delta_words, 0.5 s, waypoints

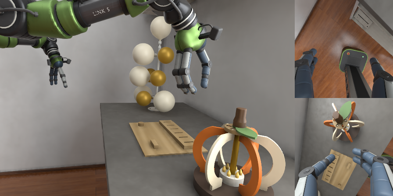R 128 57 498, 23 97 0, -75 17 -64, 43, tips 0 -31 145, 12 29 146, -12 30 147. L -470 152 1063, 9 99 6, 73 -2 -68, 126, tips 0 75 145, 12 -74 147, -12 -74 147. Camera 1098, 1 19 98, 100 -5 0

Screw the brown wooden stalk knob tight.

R left 62 up 16 away 52 tipnear 1 ccw 11 tipright 5 close 1t500500500i500500500m500500500 L right 0 tipaway 0
